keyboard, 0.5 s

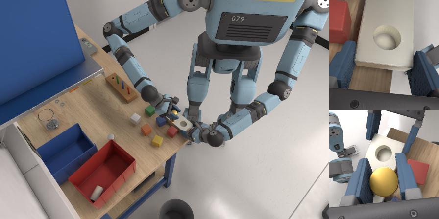R 91 944 613, 73 66 -19, -25 0 -97, 31. L 163 1032 586, -61 53 59, 69 0 72, 70. Camera 1057, 3 83 56, 100 -4 0

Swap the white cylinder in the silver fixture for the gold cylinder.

R> d14 f18 w2 q1 x30 L> x10
